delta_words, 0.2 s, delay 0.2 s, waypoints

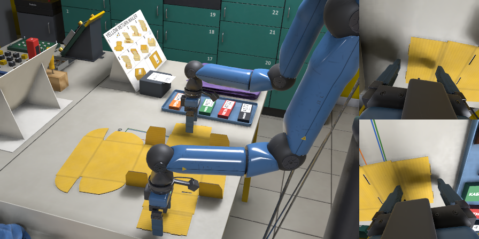R 68 850 1394, -1 100 -7, 19 7 98, 94. L -30 849 870, 1 100 7, 18 -7 98, 94. Base. Camera 877, 1 51 86, 100 -2 0

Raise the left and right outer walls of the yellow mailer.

R down 11 near 1 tipaway 0 L down 11 away 1 tipaway 0 B500500500
